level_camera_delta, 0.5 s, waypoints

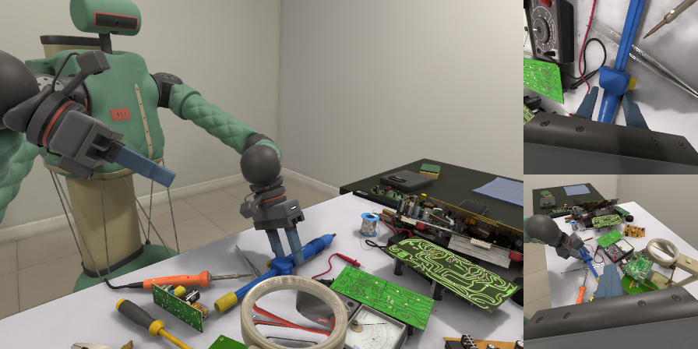R -128 141 388, 83 54 15, 31 -23 -92, 0. L 62 388 563, 30 90 -31, -63 43 65, 43. Camera 413, 0 33 94, 100 -1 0

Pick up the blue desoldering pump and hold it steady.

R500500500500500500501 L502505499500500500464
